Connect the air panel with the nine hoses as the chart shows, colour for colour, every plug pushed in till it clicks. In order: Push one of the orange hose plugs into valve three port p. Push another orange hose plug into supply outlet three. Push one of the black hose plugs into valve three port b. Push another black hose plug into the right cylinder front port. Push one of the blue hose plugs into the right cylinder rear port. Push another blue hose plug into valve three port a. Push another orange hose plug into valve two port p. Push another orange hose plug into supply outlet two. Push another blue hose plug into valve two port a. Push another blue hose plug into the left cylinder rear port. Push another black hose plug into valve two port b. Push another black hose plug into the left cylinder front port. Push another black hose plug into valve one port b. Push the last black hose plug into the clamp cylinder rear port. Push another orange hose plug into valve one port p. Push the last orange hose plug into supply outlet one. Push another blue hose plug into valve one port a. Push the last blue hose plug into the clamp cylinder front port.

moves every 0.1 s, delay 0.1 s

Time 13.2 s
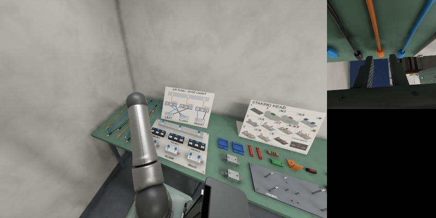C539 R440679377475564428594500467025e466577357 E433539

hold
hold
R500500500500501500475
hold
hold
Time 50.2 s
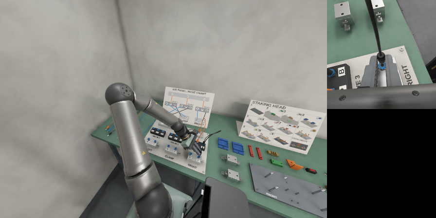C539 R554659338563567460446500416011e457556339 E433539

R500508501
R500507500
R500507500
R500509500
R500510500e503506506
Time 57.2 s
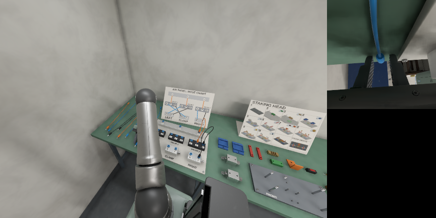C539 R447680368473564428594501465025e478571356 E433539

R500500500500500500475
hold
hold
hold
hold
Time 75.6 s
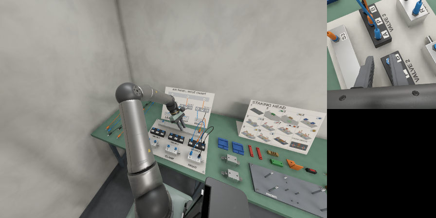C539 R530650384544583465439500421027e463554339 E433539

R453474517509480514500
R452478516508479515500
R451481515507479516500
R450483514506479517500
R450486513504478518503
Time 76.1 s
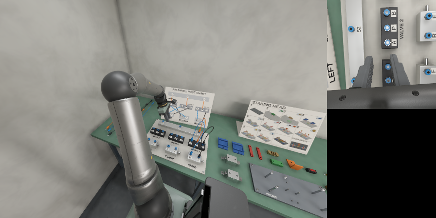C539 R502638392525597494476500403027e468537320 E433539

R449489511502478519500
R448491510501478519500
R448493509499478519500
R448496508498478518500
R448500507496478518500
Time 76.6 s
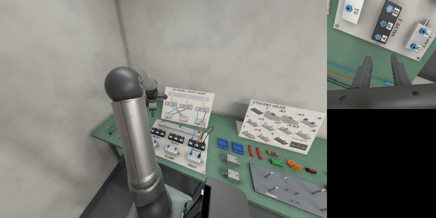C539 R473633398492600498519500402030e473535317 E433539

R447503504494477518503e505512521
R448507503493478518500e503516527
R449510501492478517500
R449515500490478516500
R451519498489479515500
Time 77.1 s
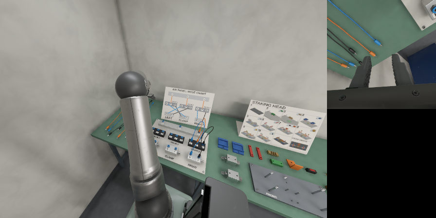C539 R444637399466590474559500419033e472545333 E433539

R453523497488480513500
R454527495488480512500
R456533494488481511500
R460536492488482509500
R467538491489484507500
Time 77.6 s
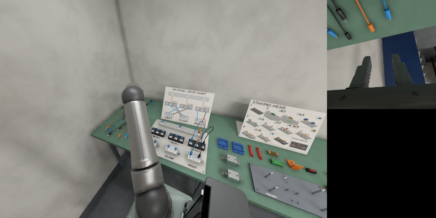C539 R419653396464572441585500448033e464571353 E433539

R474537490491487505500
R484529492494492503500
R492520494497497502500
R497510497499499501500
R499503499
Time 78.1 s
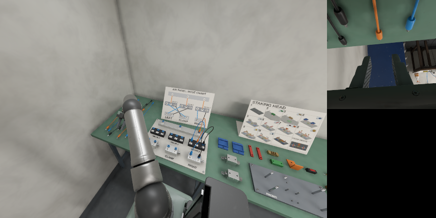C539 R411667392469564429592500460033e458588359 E433539

hold
hold
R499504498501501500497
R498510496501501500493
R497515493
R496520492
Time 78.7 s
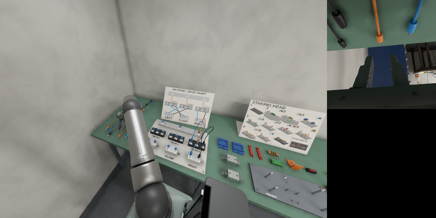C539 R410670391469564430591501459026e458588359 E433539

R496521491500501499500
R496519491
R497513494
R498508496500500500497
R500505498
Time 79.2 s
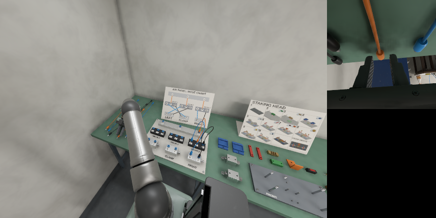C539 R408680387469564430591500459026e456591359 E433539

hold
hold
R500499500500500500477
hold
R500500500
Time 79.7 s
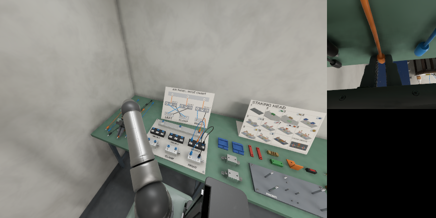C539 R408680386469564430591500459011e456591359 E433539

hold
hold
hold
R501491500501500500500
R503481501503500499500
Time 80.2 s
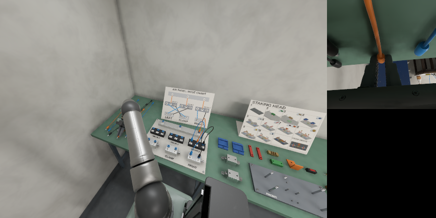C539 R408680386469564430591500459011e456589359 E433539

R510470505509500496500
R518464509515499493500
R526463511520499491500
R532469513522500490500
R537474514524500489500
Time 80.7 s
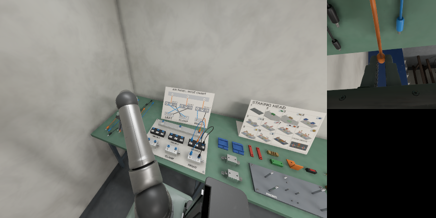C539 R418663391477583450591500459011e458564346 E433539

R539478513525500488500
R540481512526500488500
R541484511526500488500
R543487509526500488500
R544490507526500488500
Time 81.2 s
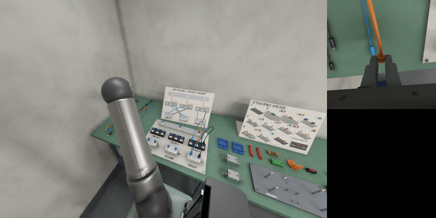C539 R440652397497600496591501459011e461542324 E433539

R546492505526500488500
R547493502526500487500
R549495499525500488500
R549497497523501489500
R550499493519505490500
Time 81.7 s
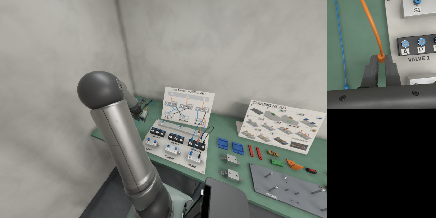C539 R467648398519588543591500459011e456534306 E433539

R550500489516511491500
R551500486510518494500
R550501484504523497500
R550505483500526499500
R547508482500527500500e494511518
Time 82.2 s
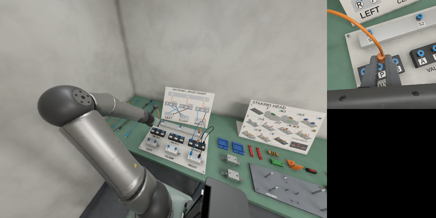C539 R495648391542576549575501434011e440542304 E433539

R546510481500527500500e496513523
R544513482500525499500e497515527
R539519485500522499500e499518531
R532522489499517500500e501519532
R521520494499510500500e502516526
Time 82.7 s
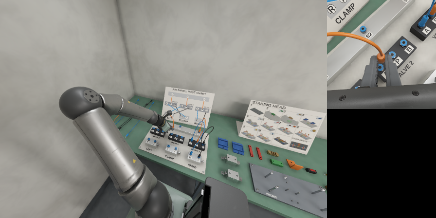C539 R519657381560576524537500407011e439551320 E433539

R511516498500505500500
R504508499
R501502500
hold
hold
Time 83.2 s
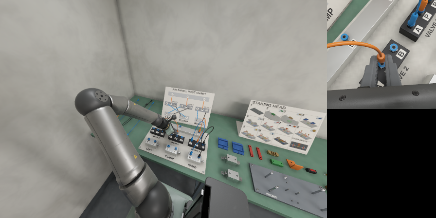C539 R523662380562576520530500405011e440554325 E433539

R499503500
R499507499
R500508499
R500507500
R500507500
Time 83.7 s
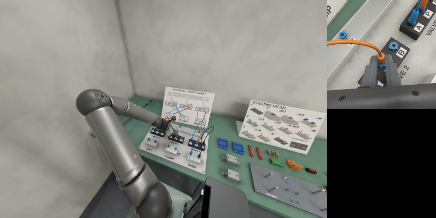C539 R523665380562576520530500405011e439557327 E433539

R500508500
R500510500
R500513500
R500514500
R501516500
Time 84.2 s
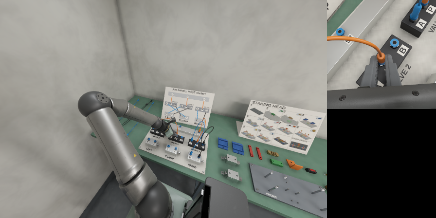C539 R523668381563575520530501405011e436561329 E433539

R501516500
hold
hold
hold
R500506499
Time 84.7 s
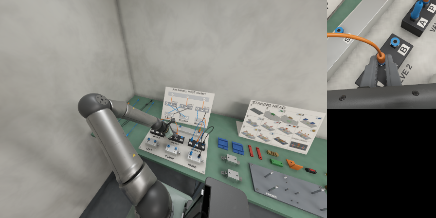C539 R523669381564574520530500405011e435562330 E433539

R500502499
R500500499
R501499499
hold
hold
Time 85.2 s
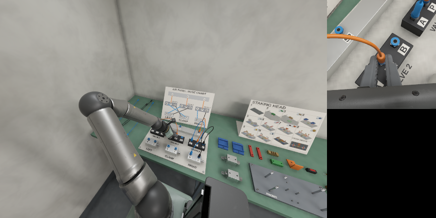C539 R523669380562576520530500405011e438560329 E433539

R500499499500500500513
R500500499
hold
R500501501
hold
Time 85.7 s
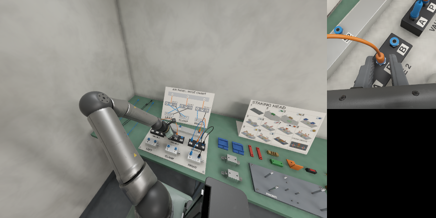C539 R523669380562576520530500405024e437560329 E433539

R500500500
hold
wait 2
R494492499500501501500
R488481498500503502503
R480469499499507505500
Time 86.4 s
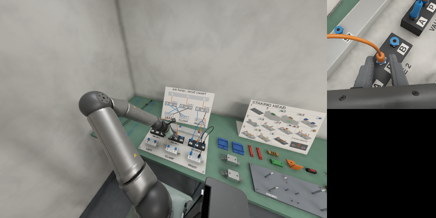C539 R521667380561577519529500404025e438556325 E433539

R473460503498512509504
R471457508497517512500
R471458514498520514504
R472460520499521515500
R474461523500521516504
